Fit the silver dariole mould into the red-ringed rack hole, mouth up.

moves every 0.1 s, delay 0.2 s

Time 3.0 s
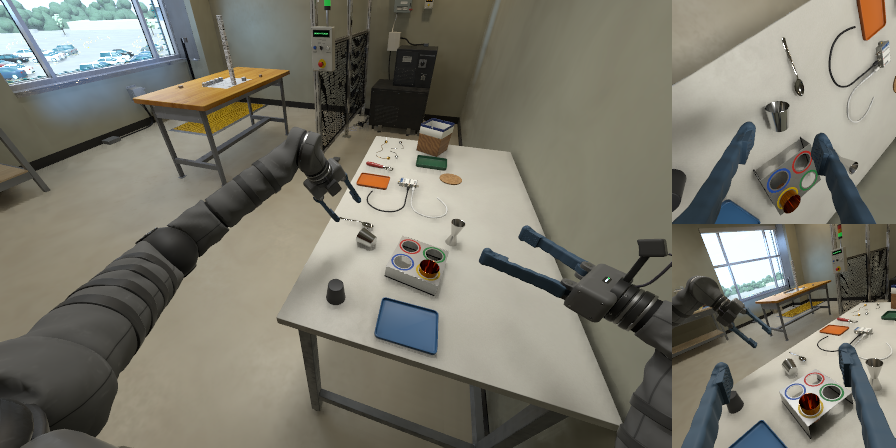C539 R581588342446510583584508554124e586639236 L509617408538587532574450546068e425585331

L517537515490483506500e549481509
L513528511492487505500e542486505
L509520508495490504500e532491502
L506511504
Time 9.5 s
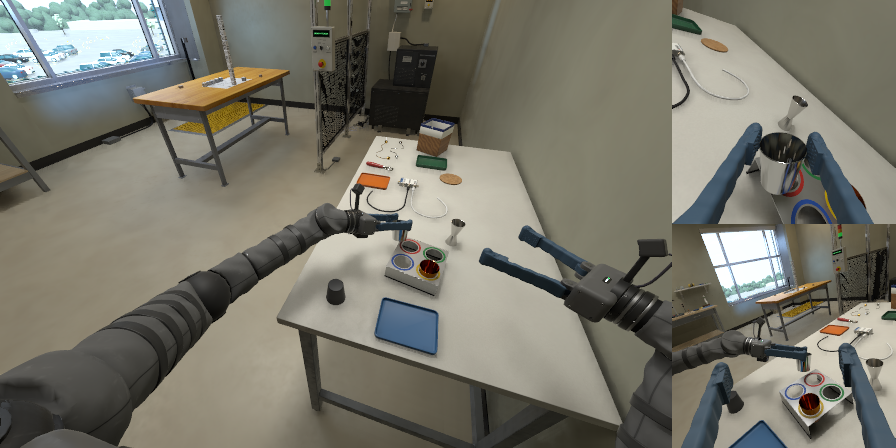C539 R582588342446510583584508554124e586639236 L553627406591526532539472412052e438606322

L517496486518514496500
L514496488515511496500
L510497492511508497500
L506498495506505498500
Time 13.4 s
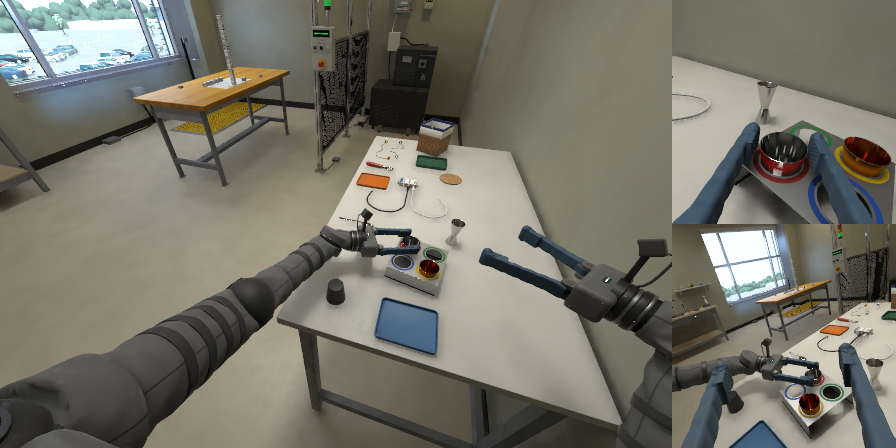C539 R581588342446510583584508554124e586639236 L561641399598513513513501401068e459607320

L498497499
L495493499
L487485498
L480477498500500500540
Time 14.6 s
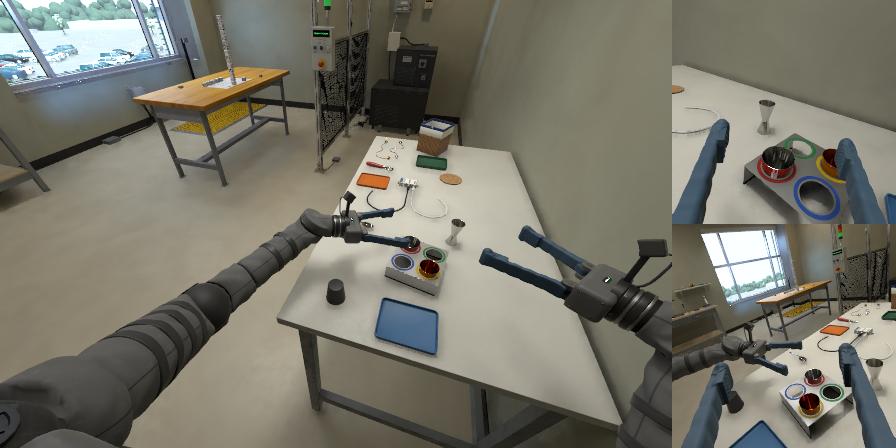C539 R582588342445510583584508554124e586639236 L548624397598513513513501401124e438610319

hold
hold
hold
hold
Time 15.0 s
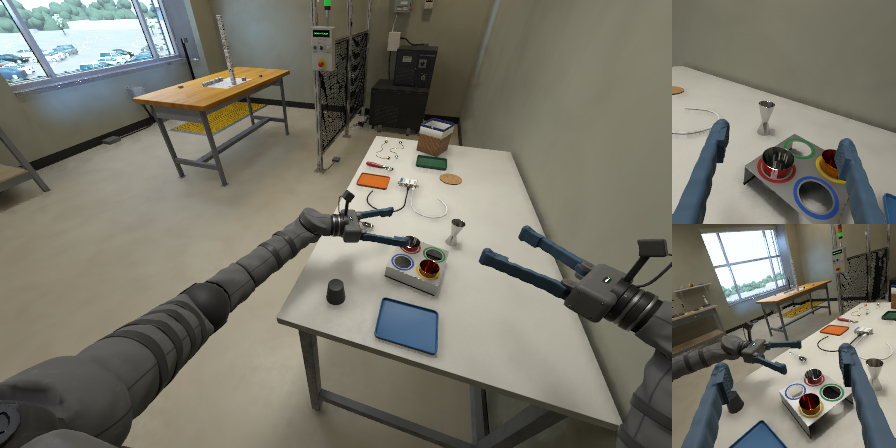C539 R581588342446510583584508554124e586639236 L547624397598512513513501401124e437610319

hold
hold
hold
hold
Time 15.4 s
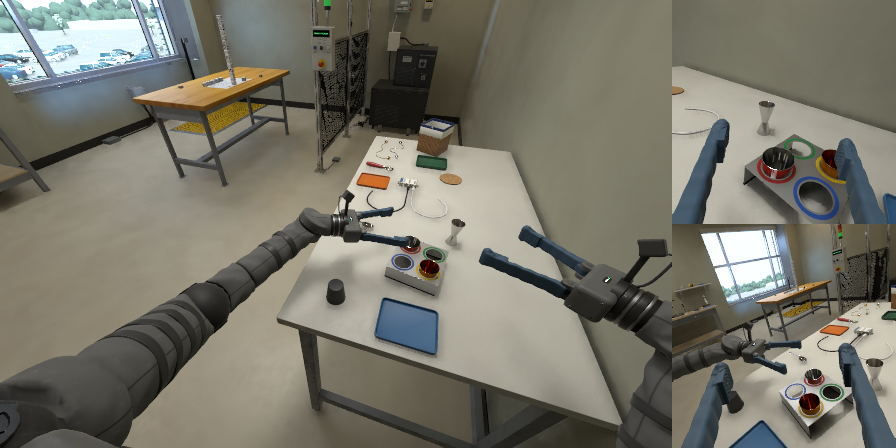C539 R581588342446510583584508554124e586639236 L547624397598512513513501401124e437610319

hold
hold
hold
hold
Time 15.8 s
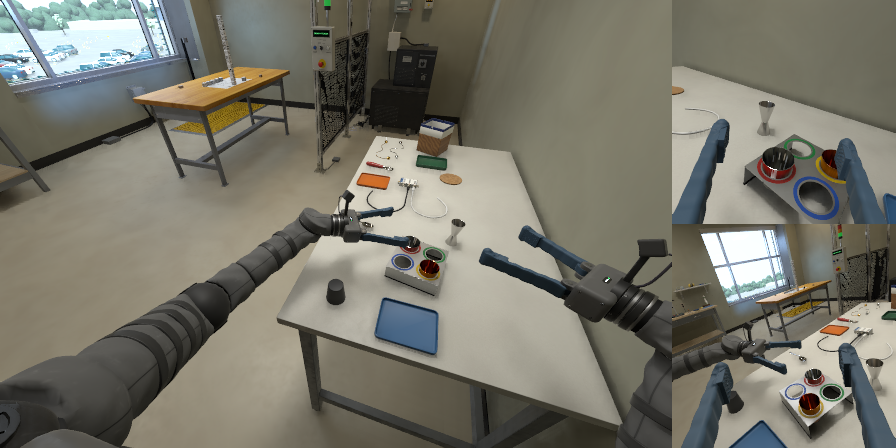C539 R581588342446510583584508554124e586639236 L547624397598512513513501401124e437610319

done
